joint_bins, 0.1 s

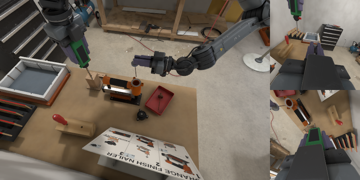R joints 119 28 -116 115 -69 18 104, 431 -128 1238, 0 0 -100, 94 -34 0, 46. L joints 10 56 -51 114 -25 34 27, 311 49 1132, 1 -100 -2, -100 -1 -3, 12. Torso joints 627. Base. Camera 717 141 1544, -51 -13 -85, -22 98 -2

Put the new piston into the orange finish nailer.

128 128 128 128 128 128 128 99 130 124 128 119 126 138 129 0 128 128 128 128
